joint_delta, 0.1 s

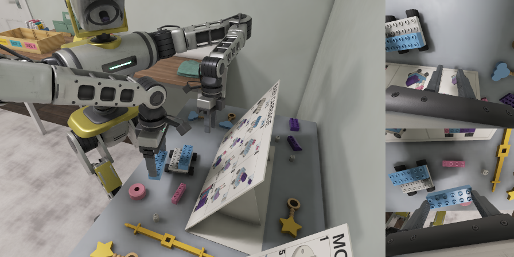R joints 120 25 -117 117 -71 67 46, 354 -71 115, 0 0 -100, 58 -81 0, 89. L joints 107 56 -110 133 -91 73 89, 339 173 90, 10 -9 -99, -22 97 -11, 30. Torso joints 307. Base. Camera 744 -332 574, -55 57 -61, 72 70 0

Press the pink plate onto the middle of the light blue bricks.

R489411533473513490564490 L509626481513485508308500 T501 B500500500
